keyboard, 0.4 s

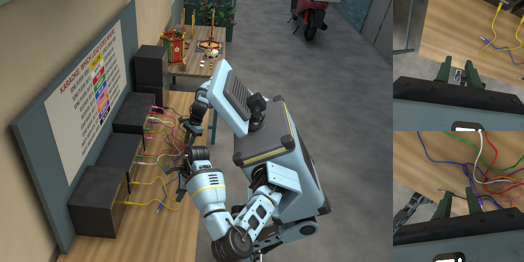R -2 1039 1264, -25 94 -21, -60 2 80, 31. L -29 900 786, -28 96 -1, -2 0 100, 30. Base. Camera 1934, 2 60 80, 100 -4 0

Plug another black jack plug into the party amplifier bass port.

R> d11 f11 s2 k5 q13 j4 L> a25 f57 w51 k1 q15 j7
